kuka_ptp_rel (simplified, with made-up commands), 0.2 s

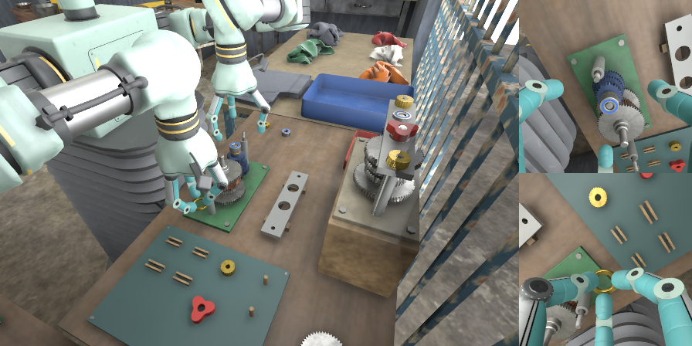R joints 108 47 -95 127 -109 107 26, 382 -193 131, 0 1 -100, -94 -34 0, 17, tips 0 -16 144, 15 7 145, -15 7 145. L joints 99 17 -78 118 -118 123 68, 362 22 160, 0 0 -100, 99 12 0, 95, tips 0 56 146, 48 -28 146, -48 -28 147. Torso joints 260. Base. Camera 620 -465 494, -29 69 -66, 93 37 -2

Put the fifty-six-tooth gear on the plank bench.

R: PTP_REL {A1 -3.80, A2 2.67, A3 -3.11, A4 0.56, A5 -4.06, A6 -3.43, A7 -4.20}
R: GRIP(2.0)
R: SET_thumb({thumb_x 0.0, thumb_y -1.3, thumb_z -0.1})
R: SET_middle({middle_x -0.5, middle_y 0.4, middle_z 1.0})
L: PTP_REL {A1 -0.07, A2 -5.67, A3 -0.71, A4 -4.16, A5 -0.80, A6 -0.72, A7 1.74}
L: GRIP(95.7)
